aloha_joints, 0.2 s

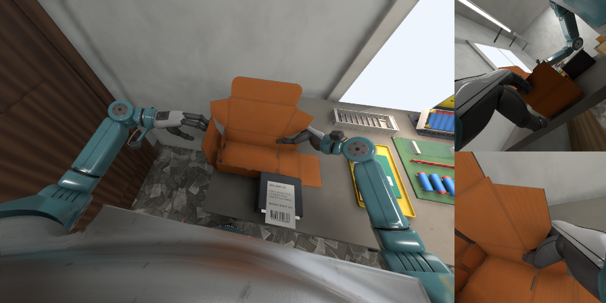R joints 22 28 -17 102 71 -57 34, 497 -107 855, -17 85 -49, 98 11 -16, 0, tips 14 39 123, 20 51 124, 3 51 125. L joints 16 36 -5 102 112 -71 -75, 437 173 892, 16 -66 -73, -10 72 -68, 70, tips 15 -4 124, 21 -89 125, 4 -89 125. Torso joints 265. Base. Camera 151 14 1303, 50 10 -86, 20 -98 0
[0.278, 0.632, -0.086, 1.774, 1.956, -1.239, -1.314, 0.72, 0.015, -0.004, 0.124, 0.021, -0.089, 0.125, 0.004, -0.089, 0.125, 0.387, 0.493, -0.291, 1.777, 1.242, -1.000, 0.590, 0.00, 0.014, 0.039, 0.123, 0.020, 0.051, 0.124, 0.003, 0.051, 0.125, 0.265, 0.000, 0.000, 0.000]

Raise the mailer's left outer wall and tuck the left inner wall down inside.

[0.414, 0.612, -0.195, 1.758, 1.898, -1.286, -1.289, 0.73, 0.015, -0.004, 0.124, 0.021, -0.090, 0.125, 0.004, -0.089, 0.125, 0.383, 0.492, -0.295, 1.773, 1.238, -1.005, 0.596, 0.00, 0.014, 0.071, 0.106, 0.020, 0.036, 0.116, 0.006, 0.033, 0.114, 0.265, 0.000, 0.000, 0.000]
